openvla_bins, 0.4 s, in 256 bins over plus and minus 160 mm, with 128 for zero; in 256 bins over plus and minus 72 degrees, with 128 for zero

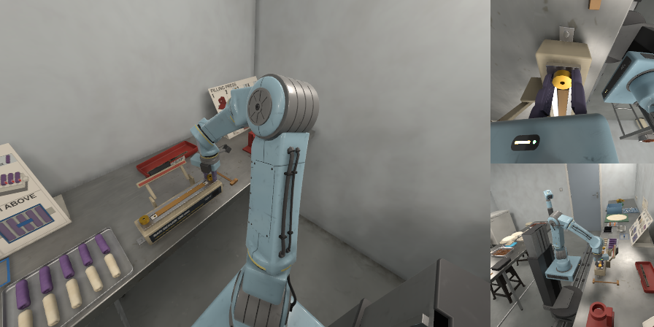R -125 55 691, 1 78 62, 92 24 -32, 27. Base. Camera 551, 0 -78 -62

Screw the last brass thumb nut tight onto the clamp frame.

125 130 125 128 162 155 0 128 128 128
